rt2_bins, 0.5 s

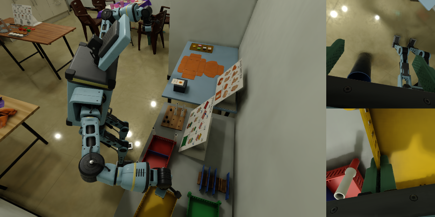R 403 -635 138, 1 0 -100, -54 -84 -1, 3. L 412 434 483, 0 0 -100, 0 -100 0, 110. Base. Camera 372 -850 1070, 8 65 -75, 99 -12 0

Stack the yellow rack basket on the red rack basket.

0 123 209 166 128 129 135 255 128 128 128 128 128 128 0 128 128 128
